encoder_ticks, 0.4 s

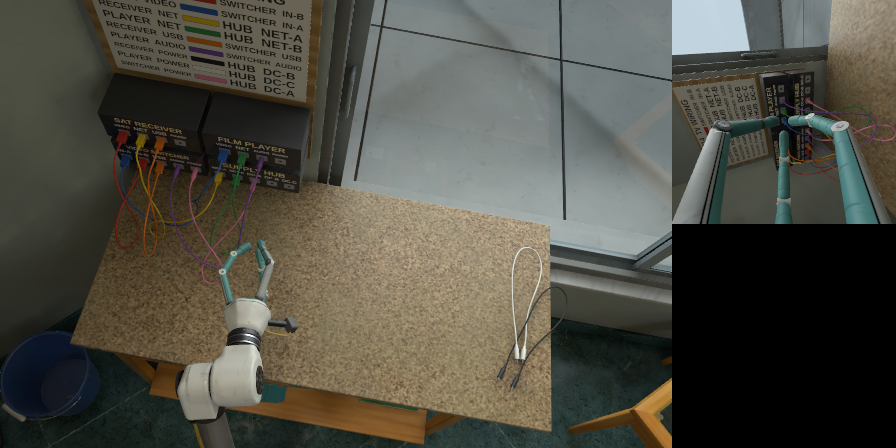R joints 10 5 -15 136 -6 -72 -132, 626 -182 359, 95 9 -29, -28 58 -77, 17, tips 0 -15 200, 13 7 200, -13 7 199. Torso joints 447. Base. Camera 179 -307 1419, 45 -3 -89, 11 -99 8
2166,2107,1883,3594,1978,1227,547,17,0,-15,200,13,7,200,-13,7,199,447,0,0,2048

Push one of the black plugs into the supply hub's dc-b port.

2164,2110,1888,3595,1985,1229,547,16,0,-15,200,12,6,200,-12,8,199,447,3,-13,2048
